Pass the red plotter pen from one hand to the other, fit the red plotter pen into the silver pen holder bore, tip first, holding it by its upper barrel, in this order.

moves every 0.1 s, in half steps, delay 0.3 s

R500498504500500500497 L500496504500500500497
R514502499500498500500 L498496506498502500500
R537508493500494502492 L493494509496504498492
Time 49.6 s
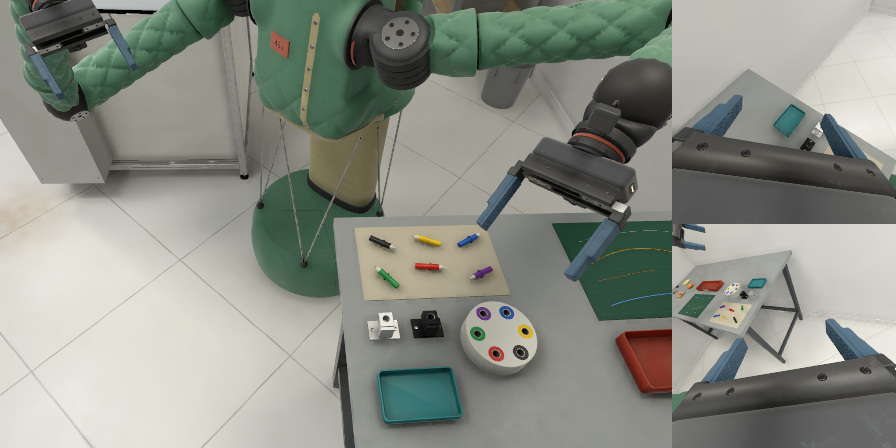C551 R410612410556548432419512443110e334690501 L561605329445558439443527577110e671592459

R563516485500490504500 L489494515496506494500
R584522481500486506494 L484494521495508492496
R596526480502484506500e539506437 L482492523492510493500
R600526478501484508495e546504429 L482492525492510493495
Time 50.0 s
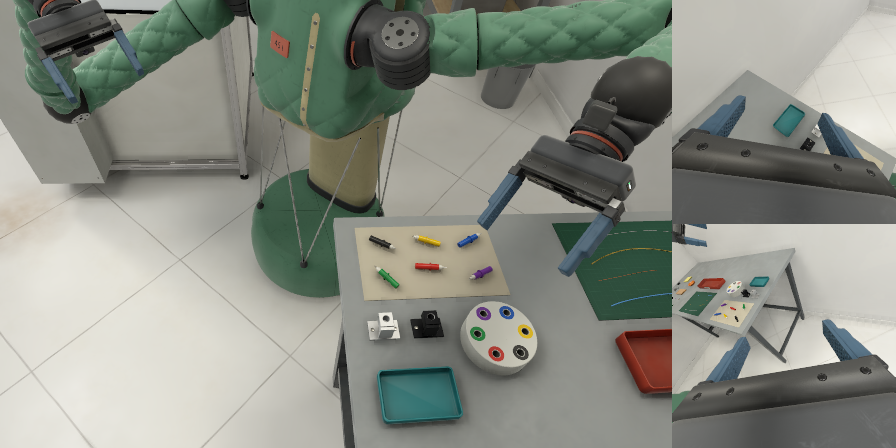C551 R415614409557548434421512440102e335690499 L560605331445557440445529578102e672592459

R598526478501484508500 L484492525493510491500
R598528478502484506494 L482492525493510491495
R594526479500484506500 L482492525493510491500
R598526478500482506495 L480492524493512491495
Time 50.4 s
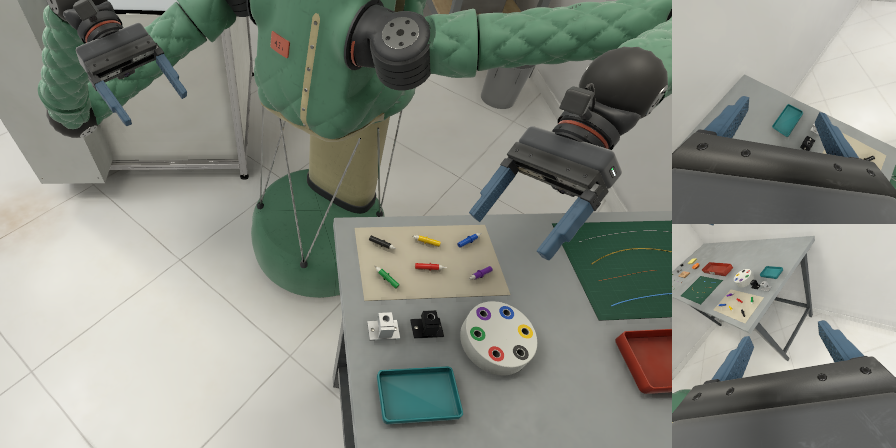C551 R436620403562552441428508431091e343691486 L557604335444558441452536580093e672593459

R596526478502484506500e555504440 L482492523494512494500
R600528478502484506495e561506439 L482492525494510494495
R600526478502484506500e559502440 L482492525493510491500
R594526479500484506494e556500446 L482492525493510491495
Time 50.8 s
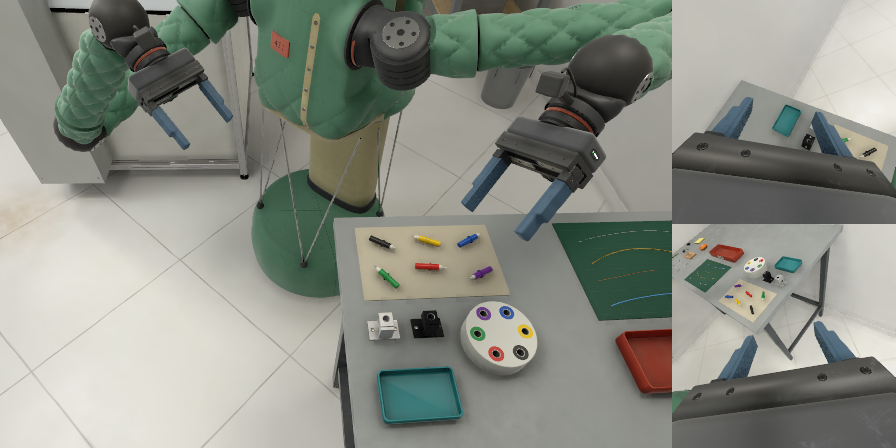C551 R457627398566556449436505423080e352691474 L553603339443558442461543581083e672593459

R594526479500484506500e560498447 L482492525492510493500
R598526478500484506495e564496447 L482492525492510493495
R598524478502484506500e562494449 L482492525493510491500
R598526478502484506495e566494449 L482492525493512491495
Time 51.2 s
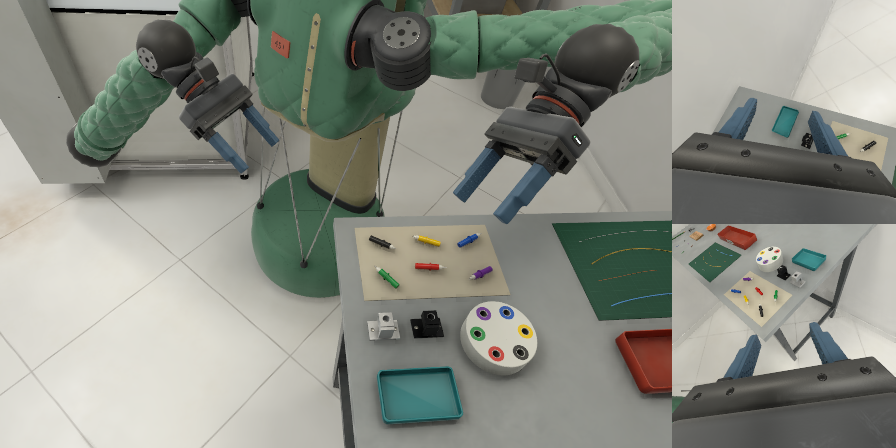C551 R478633392569559458446503416069e364691461 L549602344442559443470549582073e672594459

R596526478500484506500e568494451 L482494523494512494500
R594526479500484506494e568492455 L482494523494510494496
R596526480502484506500e570490457 L482492525493510491500
R596526478502484506495e574488458 L482492527493510491495
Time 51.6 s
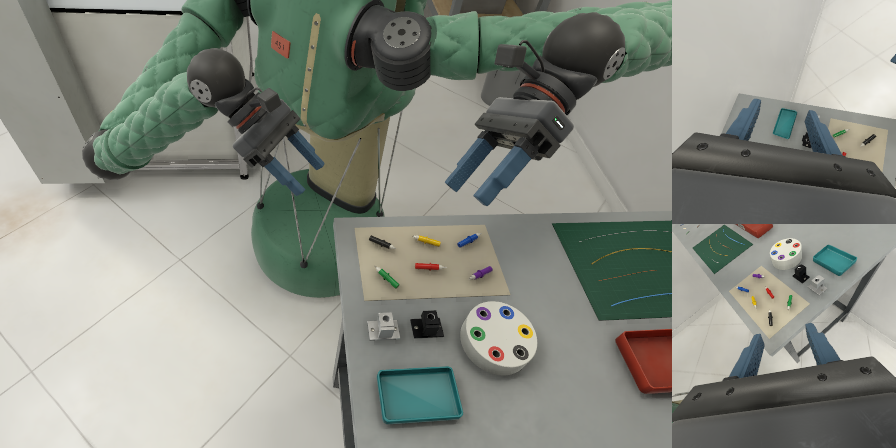C551 R500640386570563468457502410059e378689450 L546601348441559445480555581063e672595458

R594526477500484506500e573486460 L482492525492510493500
R596526478500484506494e577486460 L482492523493510491495
R596526478500486506500e579484462 L482492523493510491500
R596526478500486506500e581484466 L482492525493510491495
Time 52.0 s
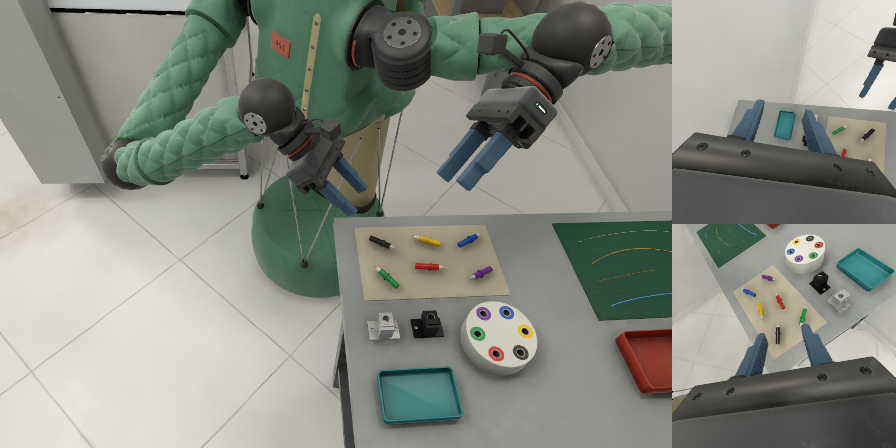C551 R521646381571567477468501405048e392687440 L542601353441560446489560579054e672596457

R588536481500484506500e576486472 L482492525492512493500
R578554484501482508500e548474476 L482492525492512493497
R557564488502486506500e524472482 L482494521494508494500
R537558491500490504497 L484494519496508494500
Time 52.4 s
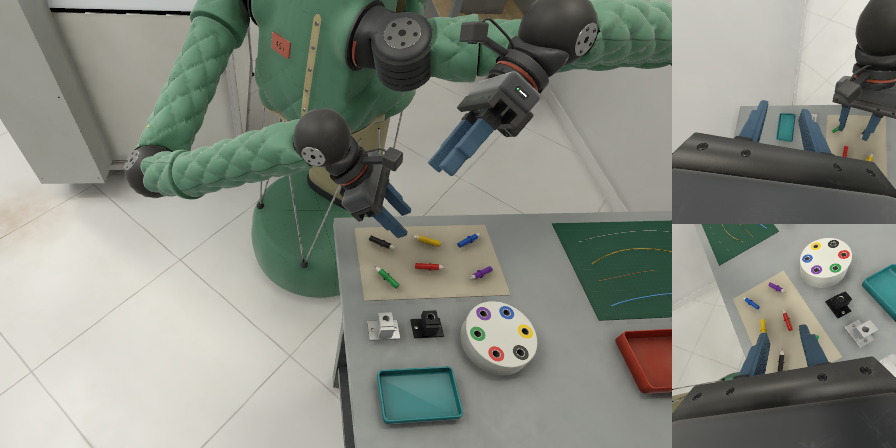C551 R542653376569571486480500402042e408683432 L538600357441561447499565576044e672596455

R520546496500492502497 L489494515496506496500
R512530501500494502497 L493494509
R506514502 L497496508498502498500
R502504502 L498496506
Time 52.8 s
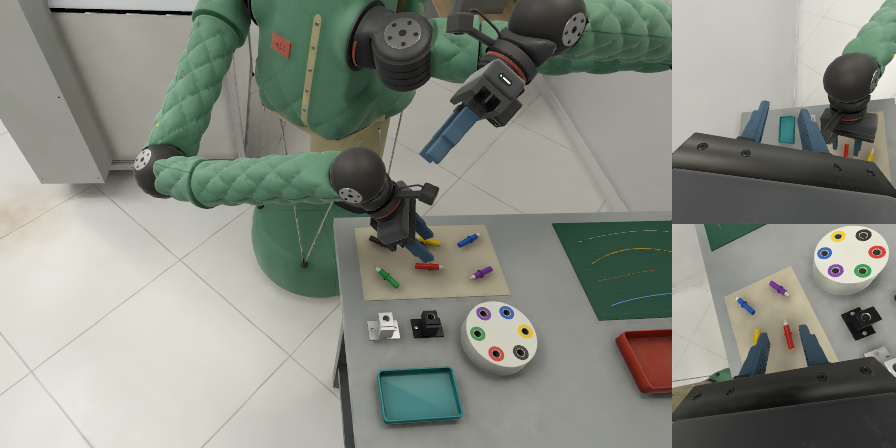C551 R553666373567574493490500401040e415679429 L535599361440562449507567574041e672597452

hold
hold
R500496502 L500496502
hold
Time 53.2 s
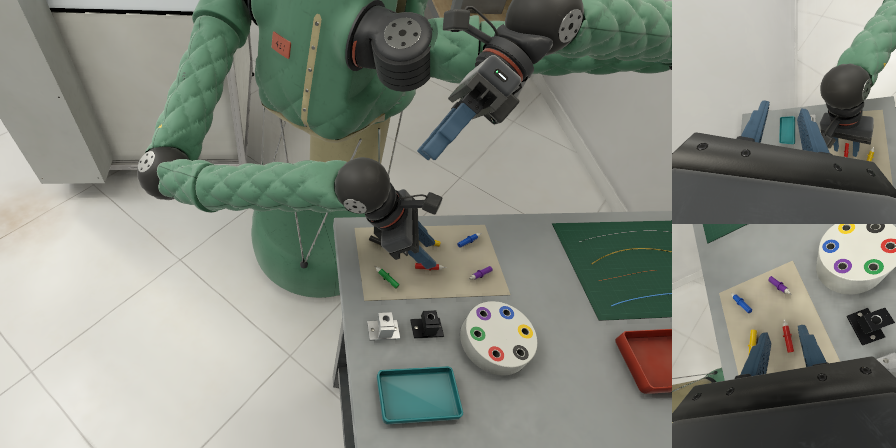C551 R555670373567574495492500400039e417681429 L535599362440562449509568573041e672597452

hold
R500494504 L500494506
hold
R500494504
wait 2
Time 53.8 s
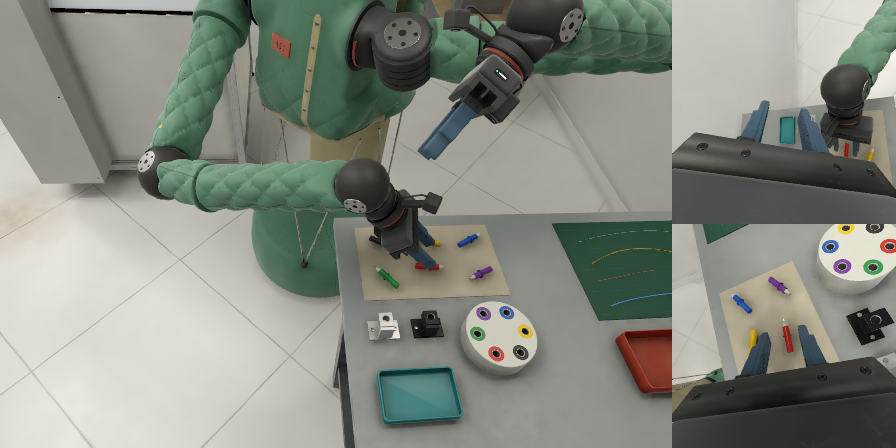C551 R555669373567574494491500400039e417681429 L535599362440562449509568573041e672597452

R510514501500496500491
R520530500500496500488
R526536498500498500500
R528532500498498500500
R522522502 L498494504
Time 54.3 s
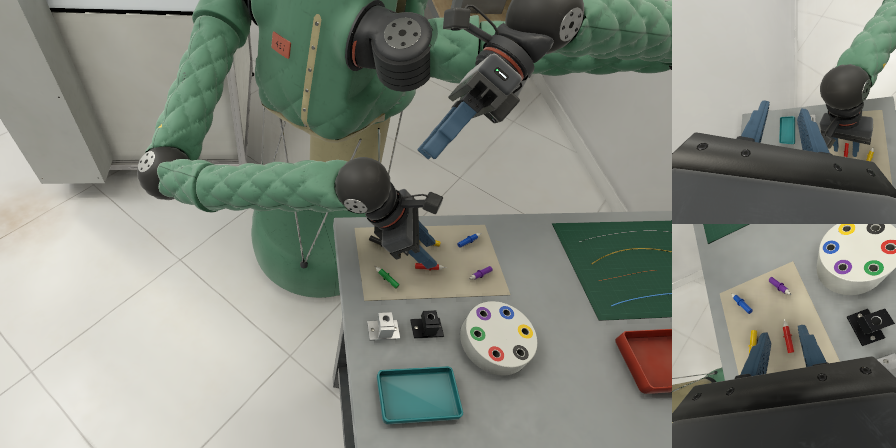C551 R555670373567574495493500400039e417681429 L535599362440562449509568573041e672597452

R512512503
R504502502
hold
R500496502500500500473
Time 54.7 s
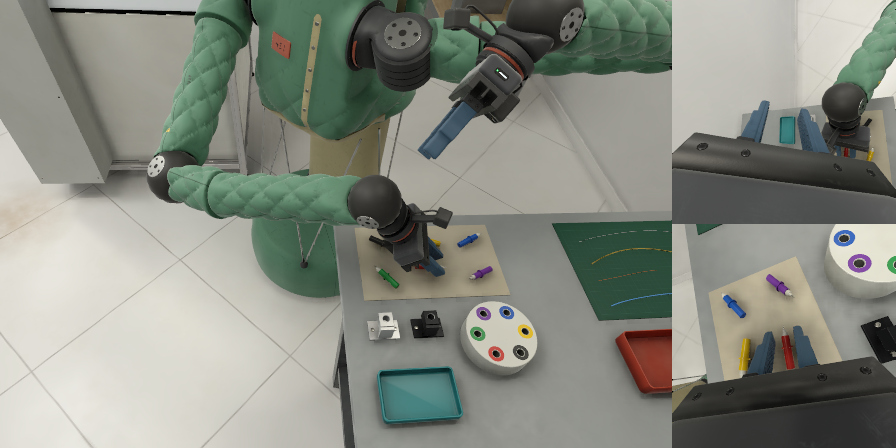C551 R561678372567574496494500400027e421684429 L535599362440562449509568573041e671597452

hold
hold
hold
hold
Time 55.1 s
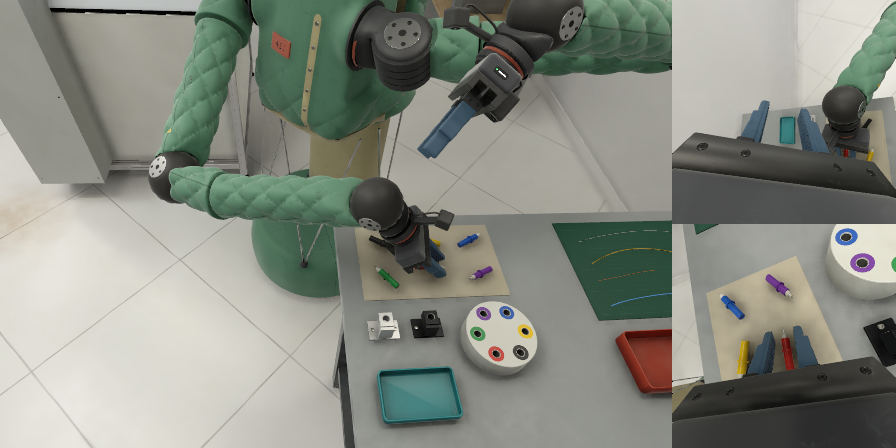C551 R562678372567574496494500400019e421684429 L535598362440562449509568573041e671597452

hold
R500472502
R498448500
R491436493506508498500
R479436484514516497500e495460486 L500498502
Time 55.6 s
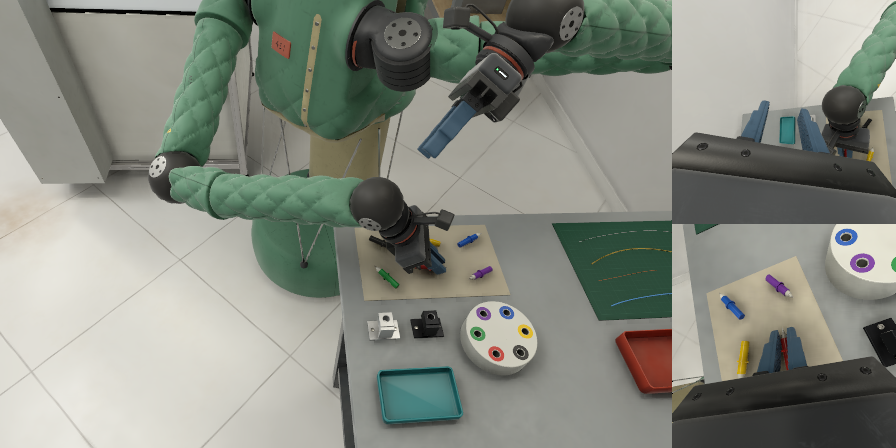C551 R562678372567574496494500400010e421684429 L535598362440562449509568573041e671597452

R472454476518522495500e479456488 L496502498
R468474471521526494500e478476496 L492504493
R466486469521528494500 L489508489
R466486469523528494500 L487512487498500500500
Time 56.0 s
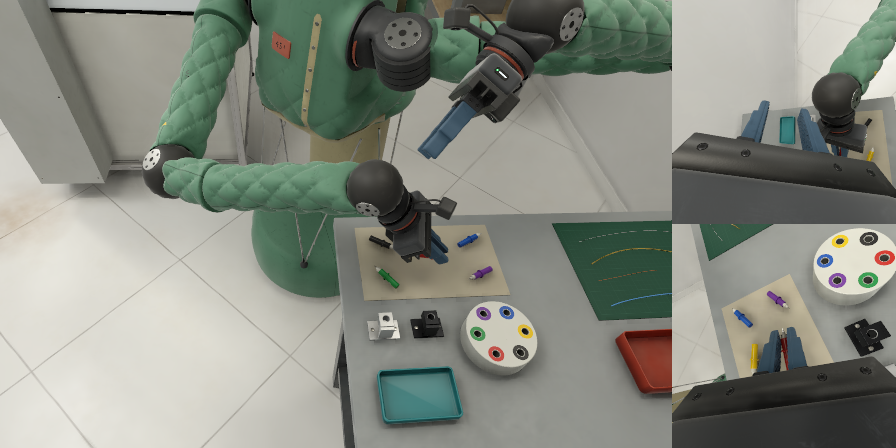C551 R559665369568574496486507401010e421677427 L535599362440562449509568573041e671597452

R468486471523528494500 L487514487
R468486471521528494500 L487514487498500500500
R466486469520530496500 L487514485498500500500
R464486469522528496500 L487514485
